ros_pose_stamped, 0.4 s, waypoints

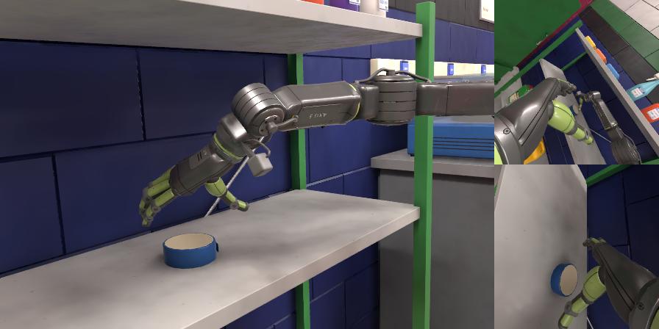R 718 -336 947, -9 -47 -88, 99 -13 -3, 96, tips 14 -36 106, 21 130 107, 4 130 109, -13 131 104, -31 125 83. L 404 58 1138, 16 -99 6, -99 -16 3, 96, tips 15 12 123, 21 -106 124, 4 -106 125, -13 -107 122, -28 -104 102. Camera 853 382 1151, -30 -94 -15, -95 31 -5
right_pose: {position: {x: 0.7181, y: -0.3359, z: 0.9465}, orientation: {x: 0.726, y: 0.643, z: -0.194, w: 0.150}}
right_gripper: {position: 0.0960}
right_thumb: {thumb_x: 0.0140, thumb_y: -0.0360, thumb_z: 0.1063}
right_index: {index_x: 0.0210, index_y: 0.1298, index_z: 0.1074}
right_middle: {middle_x: 0.0036, middle_y: 0.1304, middle_z: 0.1085}
right_ring: {ring_x: -0.0130, ring_y: 0.1308, ring_z: 0.1044}
right_little: {little_x: -0.0308, little_y: 0.1253, little_z: 0.0830}
left_pose: {position: {x: 0.4035, y: 0.0581, z: 1.1385}, orientation: {x: 0.529, y: -0.438, z: 0.547, w: 0.479}}
left_gripper: {position: 0.0960}
left_thumb: {thumb_x: 0.0150, thumb_y: 0.0119, thumb_z: 0.1231}
left_index: {index_x: 0.0211, index_y: -0.1056, index_z: 0.1242}
left_middle: {middle_x: 0.0040, middle_y: -0.1062, middle_z: 0.1253}
left_ring: {ring_x: -0.0126, ring_y: -0.1069, ring_z: 0.1215}
left_little: {little_x: -0.0282, little_y: -0.1044, little_z: 0.1022}

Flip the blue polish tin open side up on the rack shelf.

right_pose: {position: {x: 0.7208, y: -0.3169, z: 0.9577}, orientation: {x: 0.726, y: 0.642, z: -0.194, w: 0.150}}
right_thumb: {thumb_x: 0.0139, thumb_y: -0.0360, thumb_z: 0.1066}
right_index: {index_x: 0.0210, index_y: 0.1300, index_z: 0.1073}
right_middle: {middle_x: 0.0038, middle_y: 0.1298, middle_z: 0.1088}
right_ring: {ring_x: -0.0129, ring_y: 0.1314, ring_z: 0.1040}
right_little: {little_x: -0.0308, little_y: 0.1248, little_z: 0.0835}
left_pose: {position: {x: 0.4035, y: 0.0578, z: 1.1385}, orientation: {x: 0.528, y: -0.438, z: 0.548, w: 0.479}}
